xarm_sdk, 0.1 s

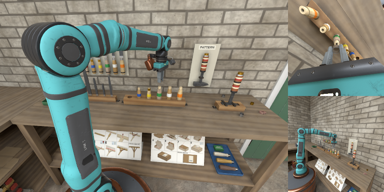R 417 -480 182, 0 0 -100, -59 81 0, 22. Camera -296 -140 507, 83 -26 -49, -31 -95 -1
arm.set_servo_cartesian([416.8, -480.1, 182.3, 180.0, -0.2, -143.9])
arm.set_gripper_position(170)

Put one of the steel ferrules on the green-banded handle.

arm.set_servo_cartesian([416.5, -481.2, 180.3, 180.1, -0.2, -143.9])
arm.set_gripper_position(7)
